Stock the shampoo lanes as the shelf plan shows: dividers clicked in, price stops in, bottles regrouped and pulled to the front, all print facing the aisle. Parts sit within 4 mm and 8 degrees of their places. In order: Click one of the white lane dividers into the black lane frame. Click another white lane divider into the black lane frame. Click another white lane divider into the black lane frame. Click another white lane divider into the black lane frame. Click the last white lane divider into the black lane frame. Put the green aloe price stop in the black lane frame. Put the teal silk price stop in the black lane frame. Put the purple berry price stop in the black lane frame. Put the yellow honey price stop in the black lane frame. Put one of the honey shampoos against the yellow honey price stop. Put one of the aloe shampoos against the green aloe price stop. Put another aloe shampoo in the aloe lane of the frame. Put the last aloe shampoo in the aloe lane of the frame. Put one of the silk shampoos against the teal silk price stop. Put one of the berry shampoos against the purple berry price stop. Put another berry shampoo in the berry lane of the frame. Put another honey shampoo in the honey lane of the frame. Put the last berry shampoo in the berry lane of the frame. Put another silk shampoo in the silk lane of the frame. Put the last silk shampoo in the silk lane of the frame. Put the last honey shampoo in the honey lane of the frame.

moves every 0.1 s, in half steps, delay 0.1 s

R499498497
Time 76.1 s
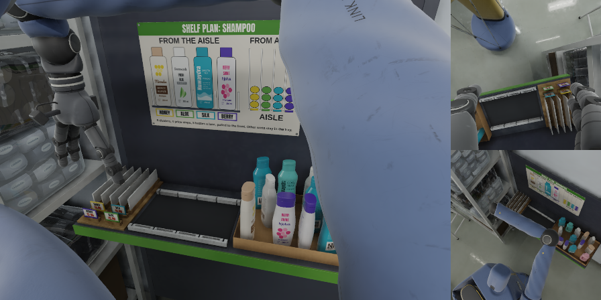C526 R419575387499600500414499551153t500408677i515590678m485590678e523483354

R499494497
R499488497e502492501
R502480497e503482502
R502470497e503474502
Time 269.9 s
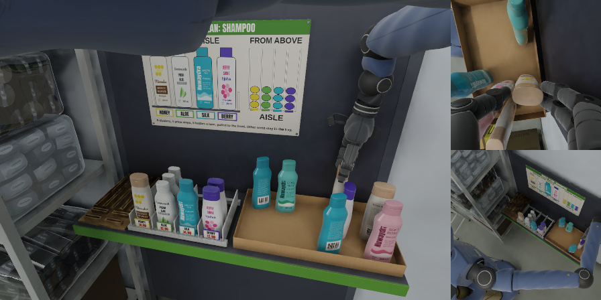C526 R585604424490599505545500590051t500463676i515535678m485536678e586484316

Rt500504500i500495500m500495500
Rt500504500m500501500
Rt500504499m500496499
Rt500515496i500489497m500487497
Rt500525492i500480494m500478494
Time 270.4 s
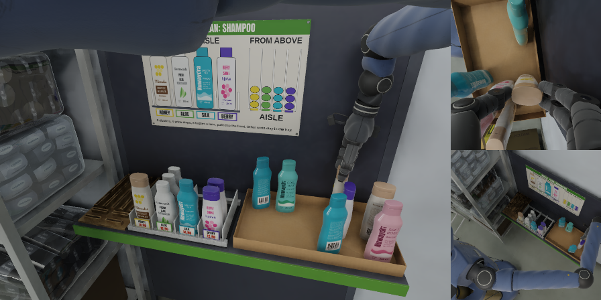C526 R585604424490599505545500590045t500466676i515532678m485533678e586484316

Rt500529490i500477493m500476493
Rt500529489i500477492m500475492
Rt500529489
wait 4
R497494498
hold
hold
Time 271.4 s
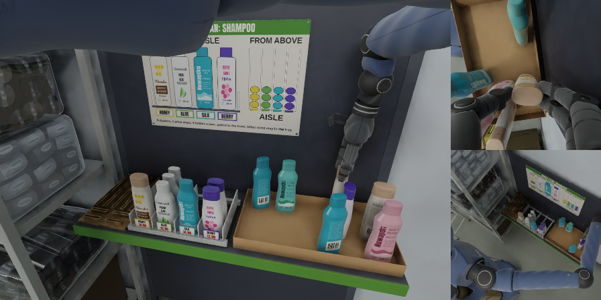C526 R585604424490599505545500590041t500468676i515530678m485531678e586484316

R497468498
R497438498e500474500
R497408498
R497384498
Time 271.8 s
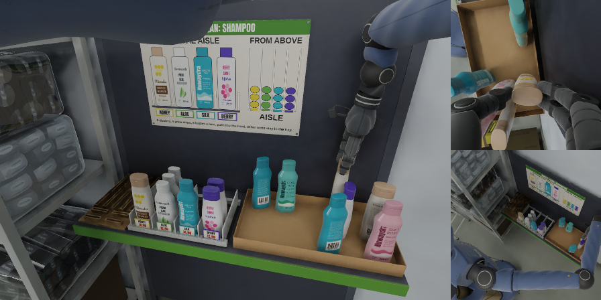C526 R585596424490599505544500590041t500468676i515530678m485531678e587481314

R492374497500498500500
R484372499500494500500e493452507
R467380500497488501500e489450514
R444388503497482501500e487452518
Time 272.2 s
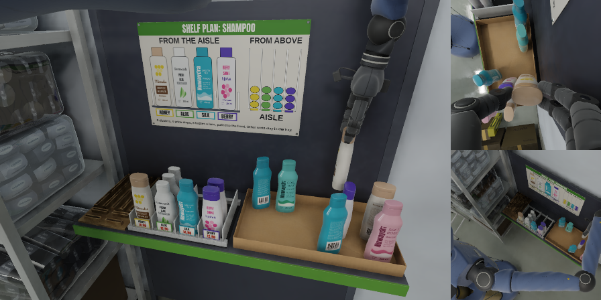C526 R583571424489599506542499591041t500468676i515530678m485531678e587472311

R419408505498474499500e483454527
R398430504498466499500e479452534
R384456505497460501500e471434538
R376476505499458502500e462412542
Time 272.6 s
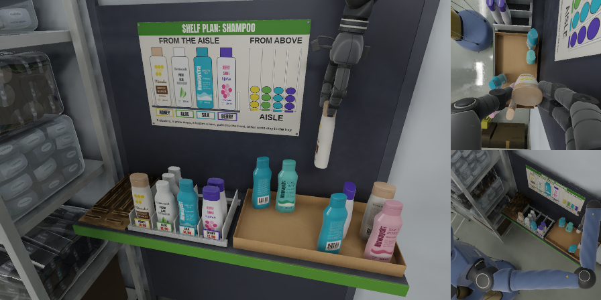C526 R565554425489599503522499598041t500468676i515530678m485531678e584461314

R374486506499458502500e460424545
R375492504499458502500e464458550
R375496504499458502500e467480552
R376496505499458502500e465484556
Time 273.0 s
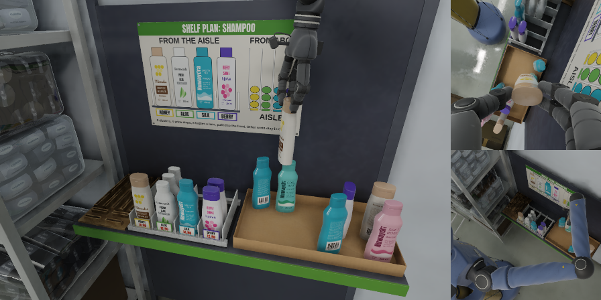C526 R538552426489599499490500599041t500468676i515530678m485531678e577445323

R375496507499456502500e462486561
R373496507501456503500e458488563
R371496506501458503500e453486563
R375496504500458500500e450488565
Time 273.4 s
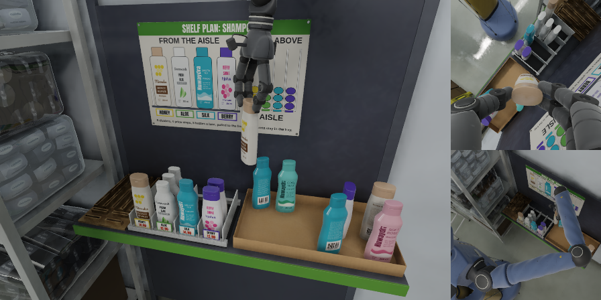C526 R512552428490599495459500591041t500468676i515530678m485531678e568441335

R375494504500458500500e446488567
R375496504499458502500e440488569
R375496507499458502500e437488567
R376496505499458502500e430488567
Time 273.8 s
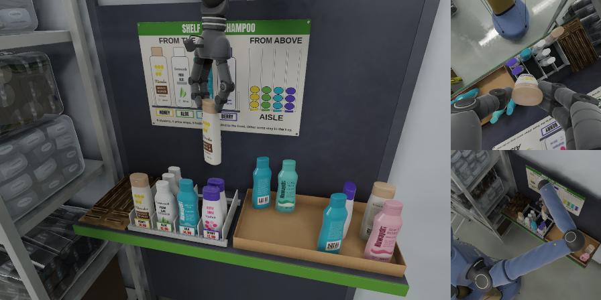C526 R485552429492599492432501573041t500468676i515530678m485531678e555437350

R376496505499458502500e425488566
R375498504501458503500e421490566
R376502505502460501500e417494564
R381514505500460500500e415502564
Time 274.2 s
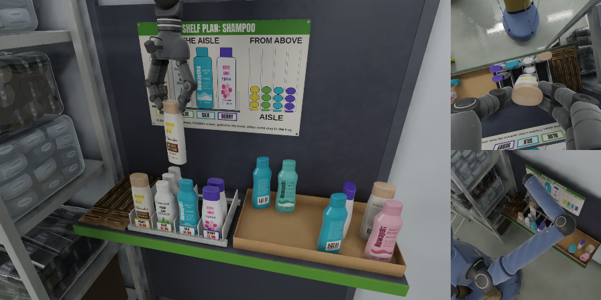C526 R458553431495599489412501548041t500468676i515530678m485531678e538433365

R396544503499466502500e423522562
R418574503501472503500e439542556
R451596502502482501500e464560546
R479604499
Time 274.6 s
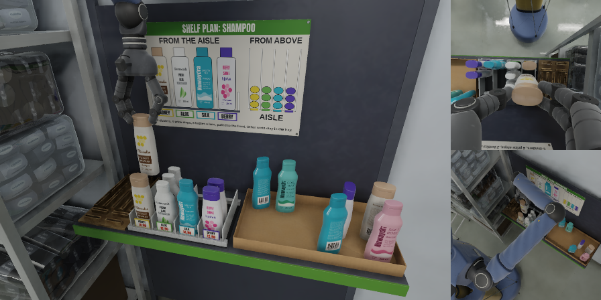C526 R437565432498599488403501525041t500468676i515530678m485531678e520436378

R495588497e506578525
R499564497502500501500
R499530497
hold
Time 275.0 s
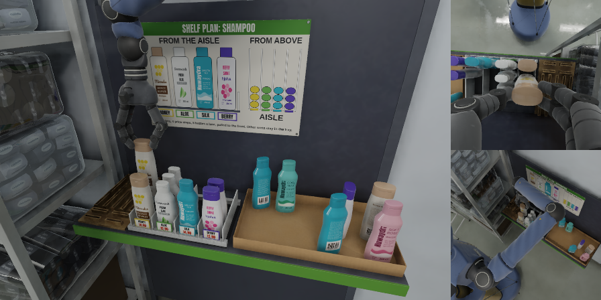C526 R436583432498599488403501523041t500468676i515530678m485531678e518451384

R497496498
hold
hold
hold
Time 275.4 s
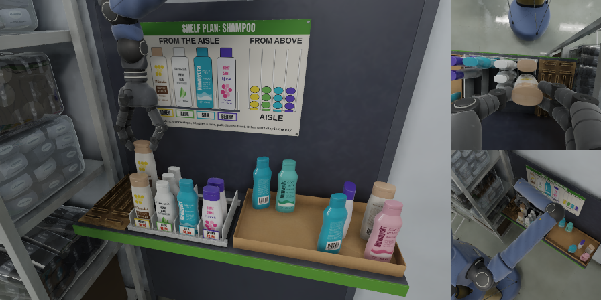C526 R436583432498599488403500523041t500468676i515530678m485531678e519452385

R500498500
hold
hold
hold
R499512497
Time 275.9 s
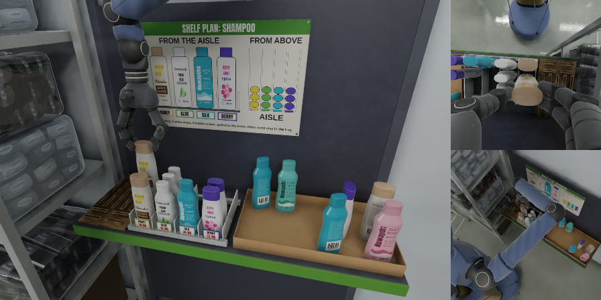C526 R437584432497599488403500523041t500468676i515530678m485531678e519452385

R500530496503500499500
R497546493
R496552491
R496552488e494536510
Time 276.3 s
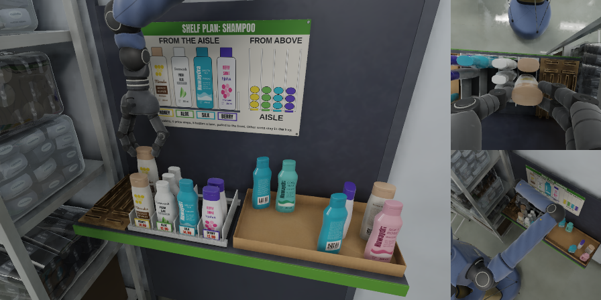C526 R437590432498599489403500524041t500468676i515530678m485531678e519456386

R495544490e492528509
R494534491
R495524492
R497518493
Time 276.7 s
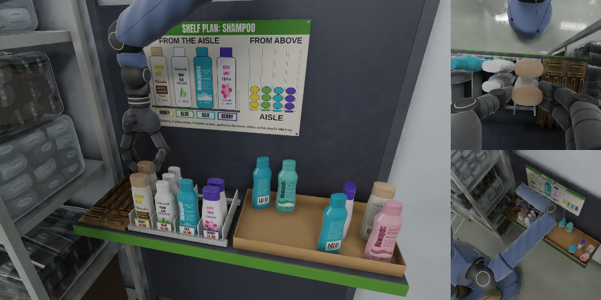C526 R436601430498599489403500524041t500468676i515530678m485531678e518463387

R498514496
R498506499
hold
hold
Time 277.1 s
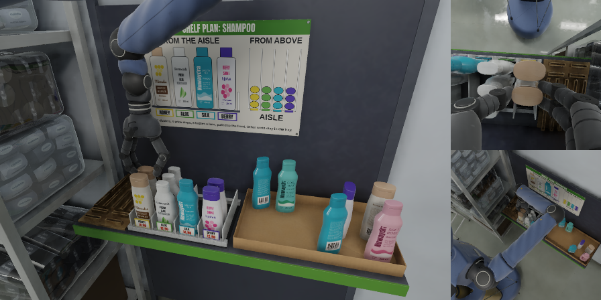C526 R436604430498599489403500524041t500468676i515530677m485531678e518465388

R497500498t500522493i500482495m500481495
Rt500508498i500494499m500493499
Rt500499500i500501500m500501500
Rt500498500i500502500m500502500
Rt500497500i500503500m500503500
Rt500497500i500503500m500503500
hold
Rt500499500i500502500
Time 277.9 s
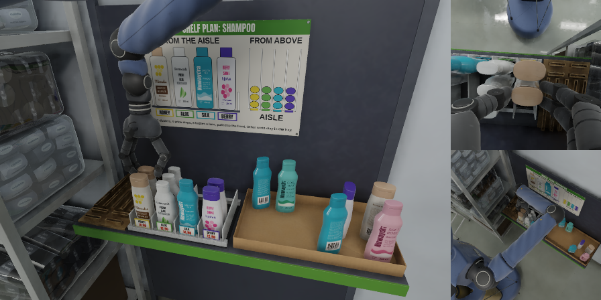C526 R436605430498599489403500524048t500464676i515534678m485535678e518466388

R497496498i500501500
hold
R497496498i500501500m500501500
R497494498
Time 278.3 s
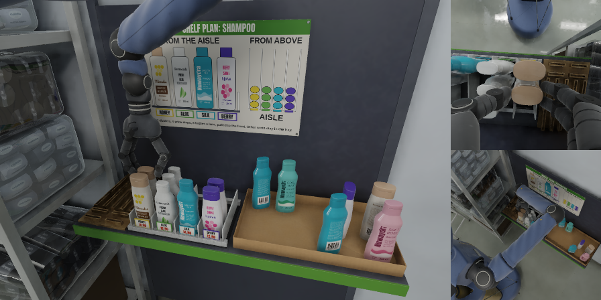C526 R436605430498599489403500524051t500463676i515535678m485536678e518465388

R498490499t500499500i500502500
R498472499
R502454497500502500500t500499501i500501500
R523450493501510498500
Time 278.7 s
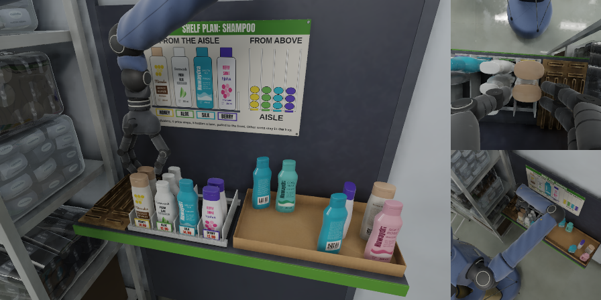C526 R436601430497599490403500524052t500462676i515537678m485537678e519464387

R554458489501518498500e549476467
R585474485501528498500e575486453
R609490481501536498500e591502442
R617498479503538499500e600510431
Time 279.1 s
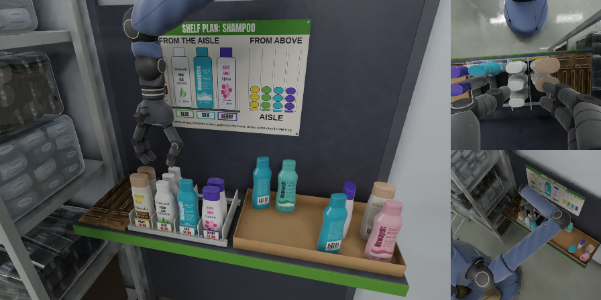C526 R451594427497600491408501540053t500462677i515537678m485537678e530459380

R619498480503540499500e596510426
R617498479501540498500e586510427
R614496480501538498500e580510425
R615496478502538497500e578512421
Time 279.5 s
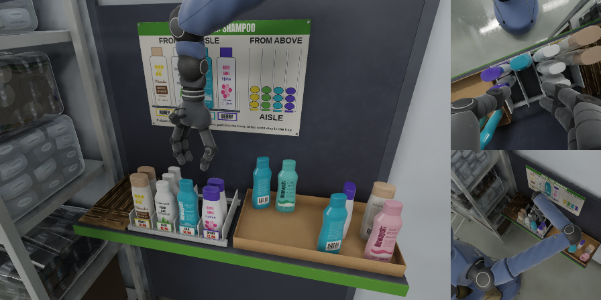C526 R478594423495600494424500565053t500462677i515537678m485537678e551460364

R618496478502540497500e572510420
R618498478500540496500e566510421
R617498479500540496500e556510426
R616496481502540497500e551510426
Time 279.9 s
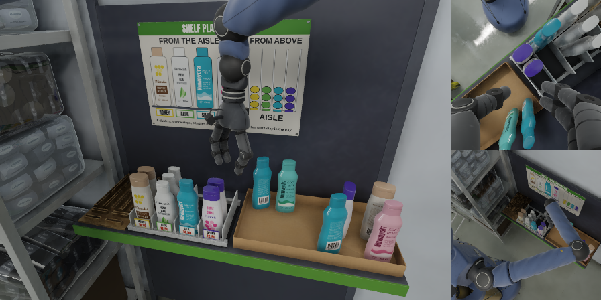C526 R504594419495600497447500585053t500462677i515537678m485537678e567462346

R616496481502538497500e550514425
R617496479500538496500e546518427
R615498478500540496500e537514434
R617498479500540496500e532512438
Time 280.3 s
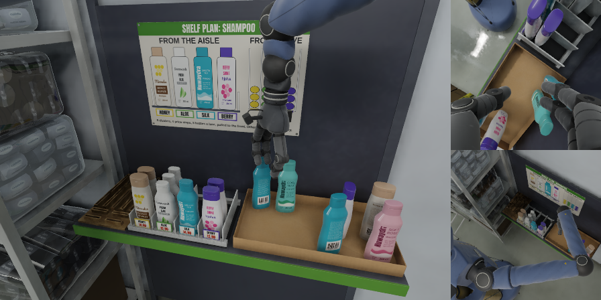C526 R531593415496600499474500597053t500462677i515537678m485537678e578464329

R616496481500538496500e529516443
R616496481500538496500e526512443
R616496481500540496500e521512452
R614496480500540496500e518514457
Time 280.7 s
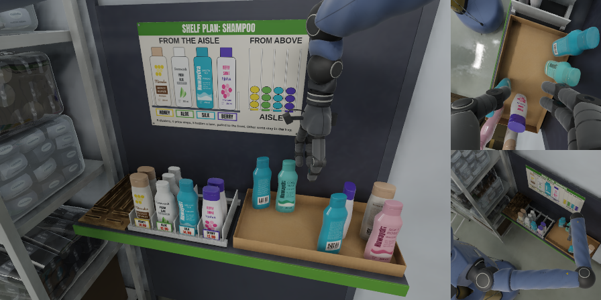C526 R557594410498600500504500600053t500462677i515537678m485537678e585466315

R609498481500538496500e514514466
R588502484499530497500e509512478
R561502489499520497500
R529500495500510496500
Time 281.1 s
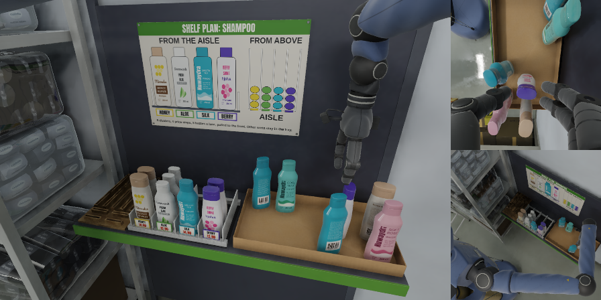C526 R580594407499600500530500596053t500462677i515537678m485537678e588468306

hold
hold
hold
hold
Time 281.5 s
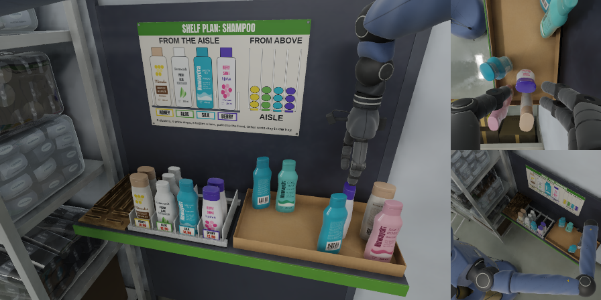C526 R582594407500600500532500595053t500462677i515537678m485537678e589469305

hold
R497496498
hold
R494494498
hold
R497496498
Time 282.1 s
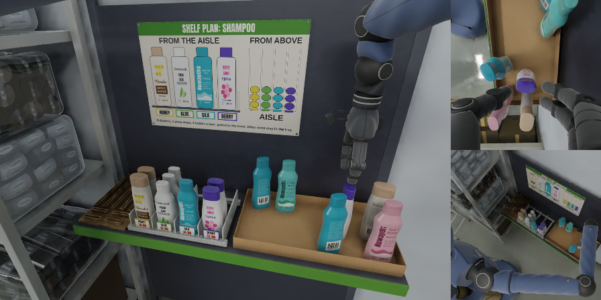C526 R582594407501600500532500595053t500462677i515537678m485537678e589469305

hold
R499508497
R502524497499502502500
R502540497
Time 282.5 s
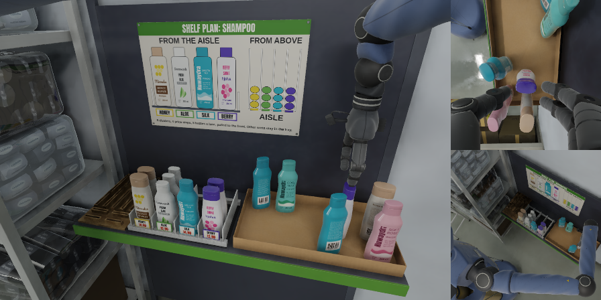C526 R582596406500600500532500595053t500462677i515537678m485537678e589469305

R502546497500502500500
R500542496
R498532496e497514512
R497518498
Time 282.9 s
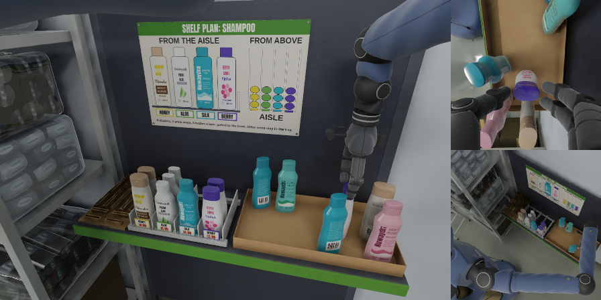C526 R583606406500600499534501594053t500462677i515537678m485537678e589474307

hold
R498498496
hold
hold
